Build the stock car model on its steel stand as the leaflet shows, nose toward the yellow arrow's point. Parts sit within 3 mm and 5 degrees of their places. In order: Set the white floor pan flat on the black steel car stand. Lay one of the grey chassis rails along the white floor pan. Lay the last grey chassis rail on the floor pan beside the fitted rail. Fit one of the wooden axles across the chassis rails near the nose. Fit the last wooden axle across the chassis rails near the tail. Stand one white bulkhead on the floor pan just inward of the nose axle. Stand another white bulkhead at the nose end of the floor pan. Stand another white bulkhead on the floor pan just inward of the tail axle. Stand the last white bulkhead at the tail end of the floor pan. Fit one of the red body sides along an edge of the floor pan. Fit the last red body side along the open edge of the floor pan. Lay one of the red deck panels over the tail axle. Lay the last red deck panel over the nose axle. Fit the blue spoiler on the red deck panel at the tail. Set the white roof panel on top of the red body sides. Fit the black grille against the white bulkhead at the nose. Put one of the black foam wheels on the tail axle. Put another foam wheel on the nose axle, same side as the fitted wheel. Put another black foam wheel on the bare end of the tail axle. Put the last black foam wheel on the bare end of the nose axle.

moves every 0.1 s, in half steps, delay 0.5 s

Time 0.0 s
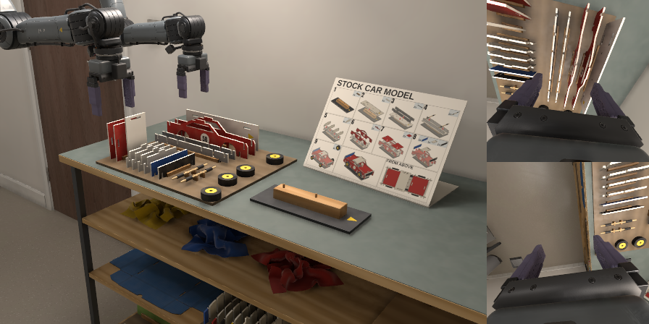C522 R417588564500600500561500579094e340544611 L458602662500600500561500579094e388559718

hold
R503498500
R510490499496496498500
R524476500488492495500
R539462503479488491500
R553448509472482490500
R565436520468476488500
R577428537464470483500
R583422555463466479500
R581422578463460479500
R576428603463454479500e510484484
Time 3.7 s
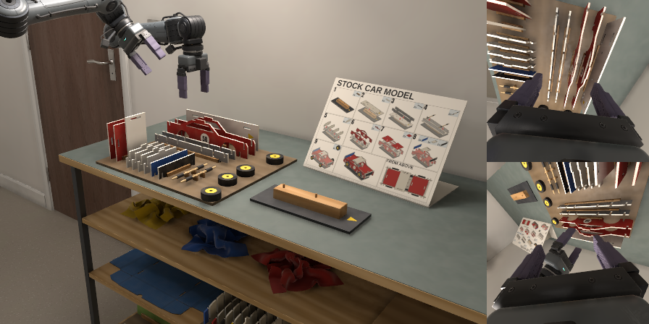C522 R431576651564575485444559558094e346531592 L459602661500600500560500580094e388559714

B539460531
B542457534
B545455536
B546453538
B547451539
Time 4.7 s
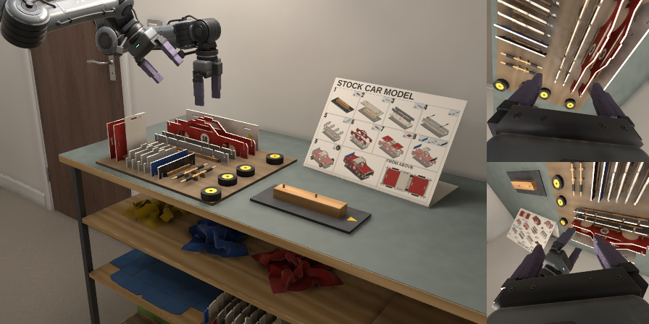C522 R448576621566575500432559544094e381531542 L474602637500600500541500591094e393559671

B544455536
B542457534
B539460531
B535464529
B531468526
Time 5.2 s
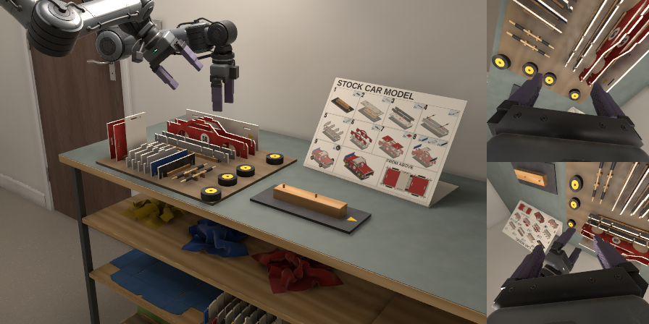C522 R464576602565575510427559533094e409531515 L487602622500600500526500596094e402559644

B527472522
B522476518
B518481515
B513486511
B508491507
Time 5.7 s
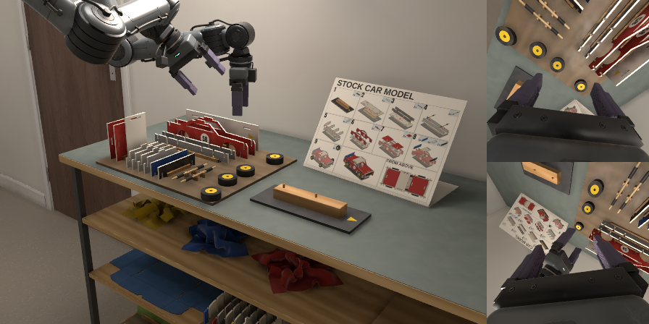C522 R479576590563575518423559524094e435531497 L500602612500600500514500599094e412559624

hold
hold
hold
hold
hold
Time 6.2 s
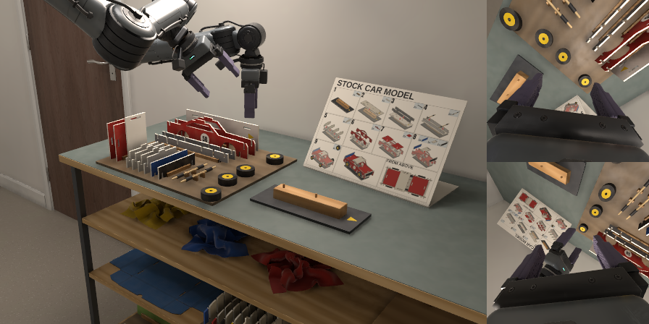C522 R487575584562575522422559519094e446531490 L506602608500600500508500600094e417559616

hold
hold
L504498499500502498500
L516496496503504495500
L531492492505508489500
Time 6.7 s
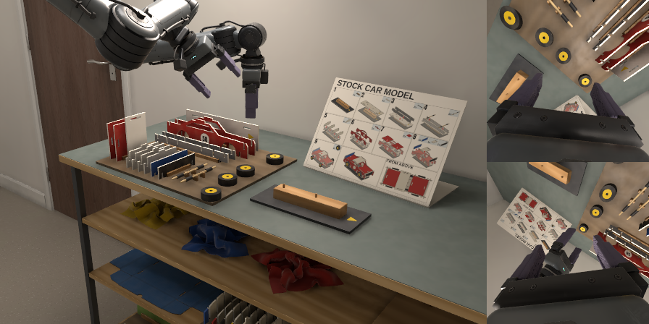C522 R487576584562575522422559519094e446531490 L506602608500600500508500600094e417559616

L545488490508514483500
L556484484509520479500
L566482479511524476500
L575480473512528472500
L578478469514534468500
L578480465514538468500
L574486466514542470500e543472549
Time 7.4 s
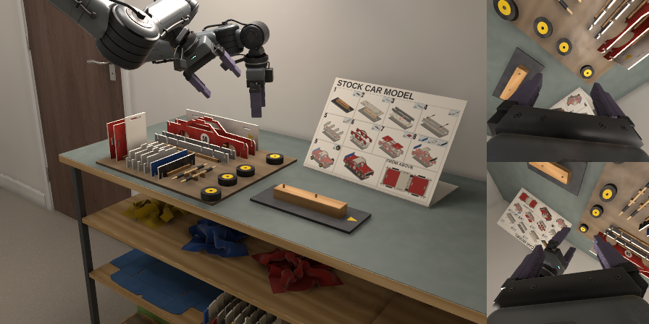C522 R487576584562575522422559519094e446531490 L514600605510599504517494598094e421558620

L566492467514544470500e544466556
L557502474515546474500e542462557
L544516484515550480500e540458557
L533530502516550486500e537454562
L518542526515546492500e533450562
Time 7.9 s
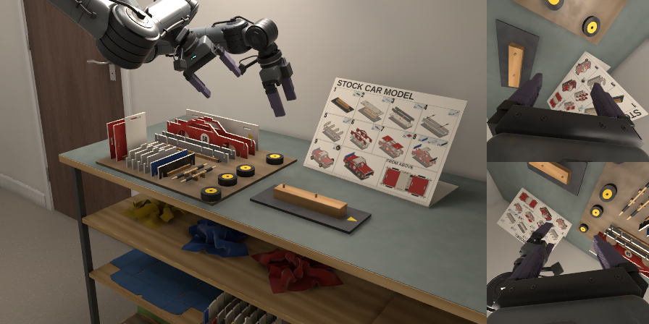C522 R487576584562575522422559519094e446531490 L535594597539592508542474587094e433552630

L505552550514544500500e529446565
L493558578513540506500e525442565
L480562606512534513500e517440564
L467558630513526518500e512440561
L456550649511520523500e506442560
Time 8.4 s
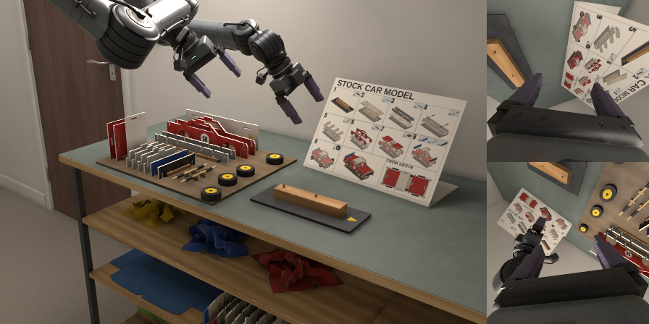C522 R487576584562575522422559519094e446531490 L548599593559581498568452556094e444539646

L447540661508512525500e502444556
L440528668506506527500e497446551
L434516665506502525500e493448549
L429506659504496526500e488452544
L427498645501492524500e487460538
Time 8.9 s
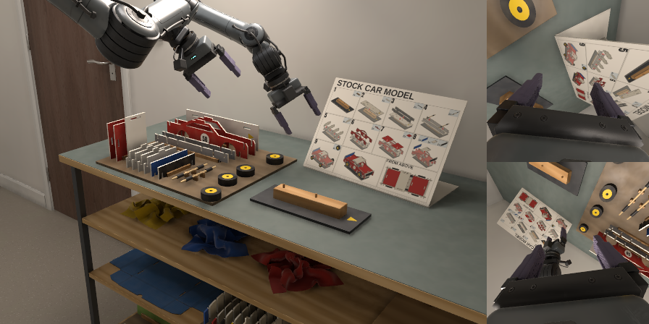C522 R487576584562575522422559519094e446531490 L543615621548587492586455525094e449523663

L429490629501490520500e485464536
L433486612500490518500e486468530
L440486595500490516500e489476522
L452486575500490512500e490482517
L463490554499492508500e494486513
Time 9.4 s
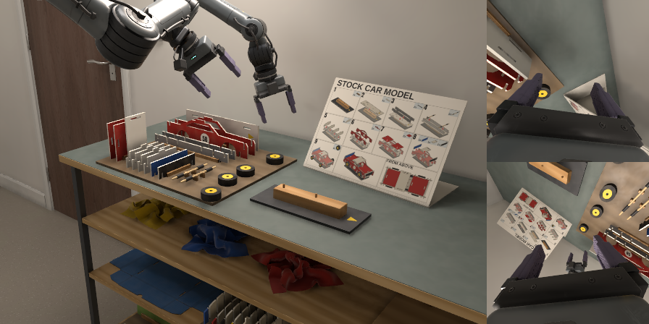C522 R487576584562575522422559519094e446532490 L526620667525597495595476521094e446510677

L474494534499496506500
L490496514
L497498505
hold
hold
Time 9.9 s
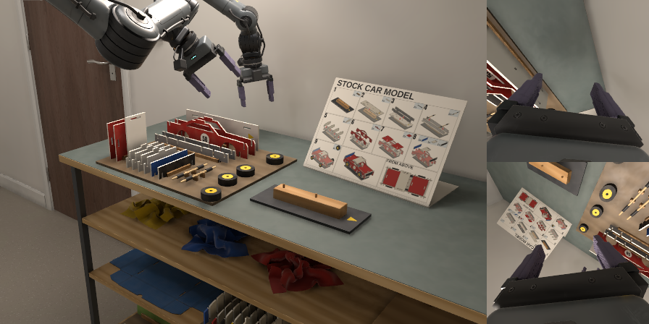C522 R487576584562575522422559519094e446531490 L510616694511599497595490530094e442503683

hold
B501499501
B504495504
B509489510
B515482515
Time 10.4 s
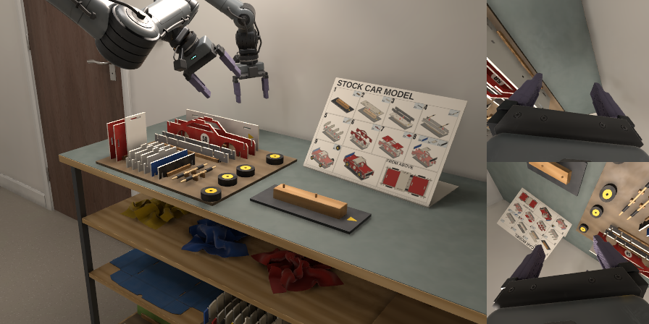C522 R487576584562575522422559519094e446531490 L508615697509599496595492531094e442502684

L502500498 B521476520
B526471525
B531467530
B535462534
B538458537
B541455540
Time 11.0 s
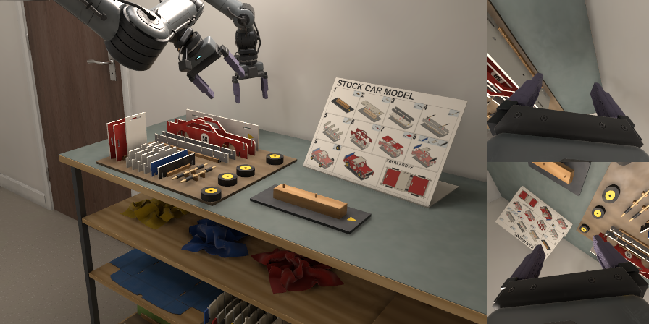C522 R492576581561575525421559515094e455531485 L507615695510599497593492535094e442502679

B543453542
B545452544
B546450545
B547450545
B546450545
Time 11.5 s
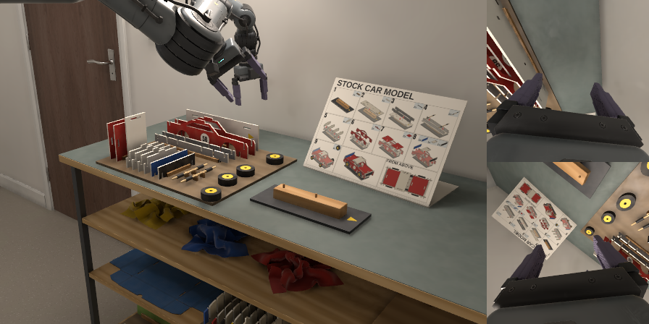C522 R507576574557575533420559505094e483531474 L507616689510599498588492548094e445502664

B545451544
B543453542
B541456540
B538459537
B534462533
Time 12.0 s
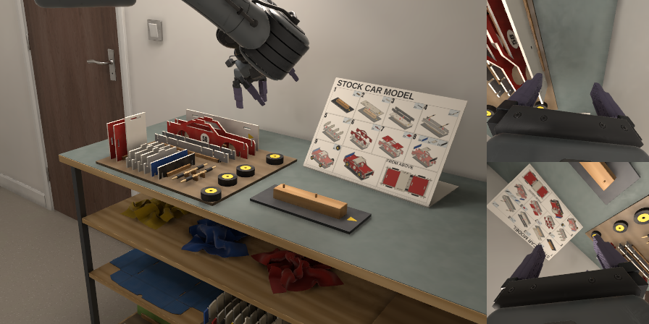C522 R527576568551575542420559490094e522531465 L507615681510599500578492562094e450502646

B530466530
B526472526
B521477520
B515483515
B509488510
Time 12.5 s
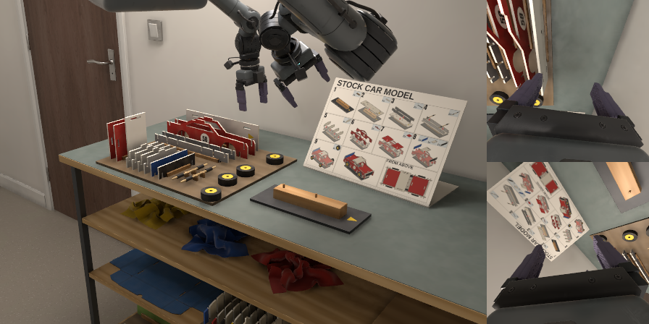C522 R546575566544575549422559479094e555531463 L509615674510599502568492573094e458502631

B504494505
hold
hold
hold
hold
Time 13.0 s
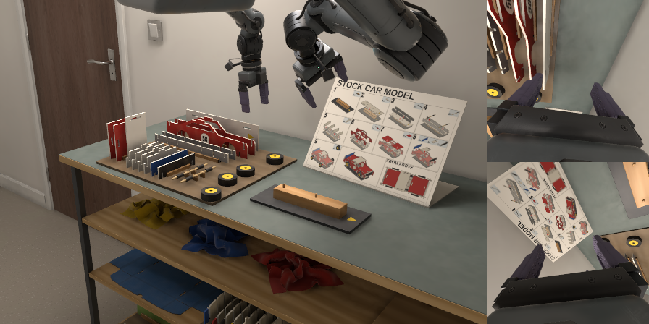C522 R555575566540575552424559473094e572531464 L510615671510599502562492578094e462502624

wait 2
R500506500e500506500 L500506500e500506500
R500522500e500522500 L500522500e500522500
R500536500e500536500 L500536500e500536500
R500538500e500542500 L498538499e497540501
R500530500e500534500 L500530500e497530501
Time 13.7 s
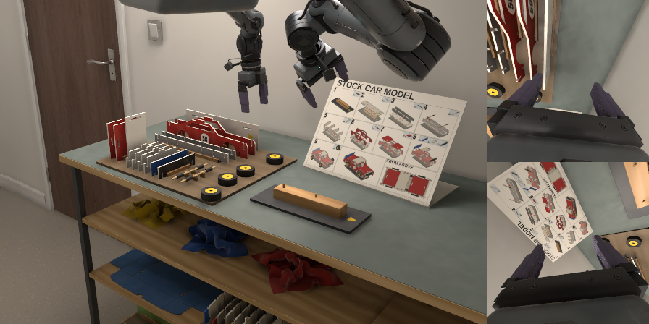C522 R555576566540575552424559473094e572531464 L510615671510599502562492578094e462502624

R500516500e500518500 L500516500e500516500
hold
hold
hold
hold
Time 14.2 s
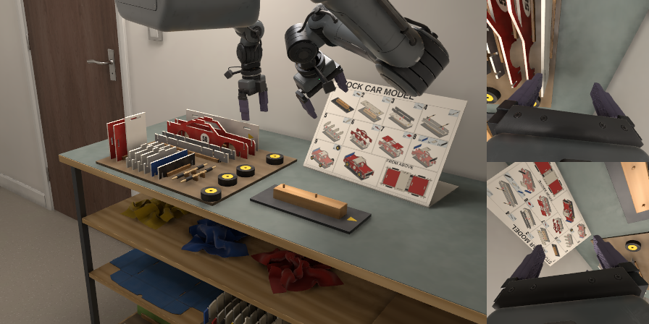C522 R555584565540575552424559473094e572540464 L510624671510599502562492578094e462511624

E501500
E514502
E541506
E573511
E596514
E601514
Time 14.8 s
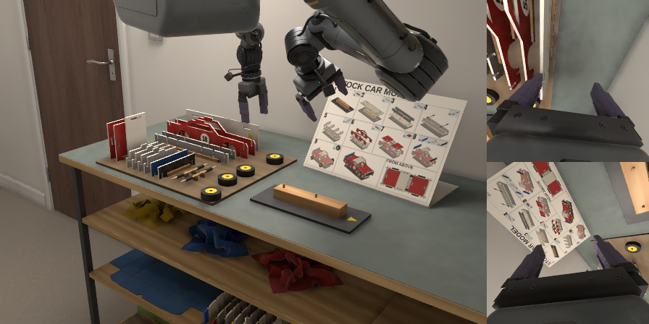C522 R555584566540575552424559473094e572540464 L510624671510599502562492578094e462511624

E585512
E554508
hold
hold
hold
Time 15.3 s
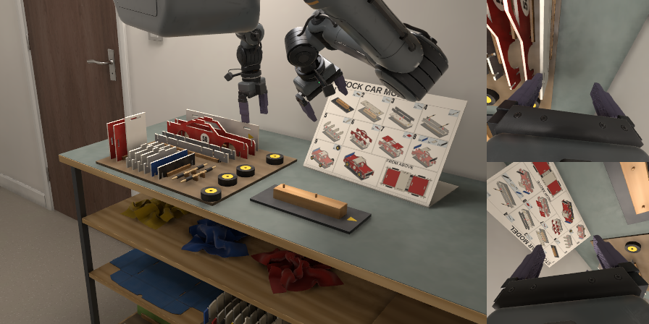C522 R555584566540575552424559473094e572540464 L510624671510599502562492578094e462511624

hold
hold
hold
L475490506499500503460
L446480513499500506460
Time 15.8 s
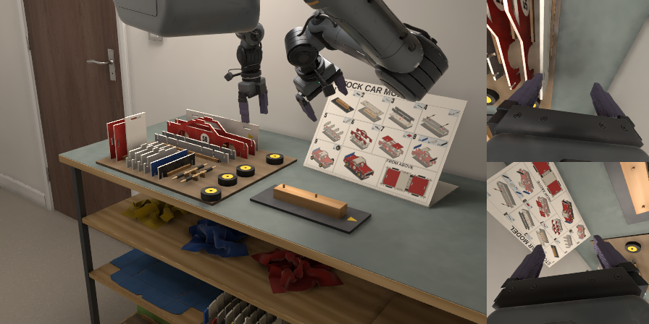C522 R555584566540575552424559473094e572540464 L510624671510599502562492578094e462511624

L424472518498498508460
L413468519498498508500
L409466520498500508460
L415472518498500508460
L442498513497500507465
L471522506
L491520501
